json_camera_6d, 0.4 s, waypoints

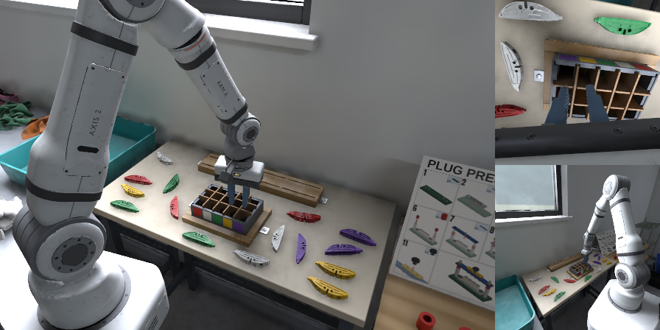R -23 92 919, -4 79 61, -97 -18 17, 24. Base. Camera 688, 0 -82 -57
{"arm": {"position": [-0.023, 0.092, 0.919], "rotation": [-0.246, 0.585, -0.773, -0.969, -0.178, 0.174], "gripper": 0.024}, "base": [0.000, 0.000, 0.000]}

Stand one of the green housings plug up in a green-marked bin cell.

{"arm": {"position": [-0.049, 0.117, 0.893], "rotation": [0.296, 0.672, -0.679, -0.943, 0.092, -0.320], "gripper": 0.030}, "base": [0.000, 0.000, 0.000]}
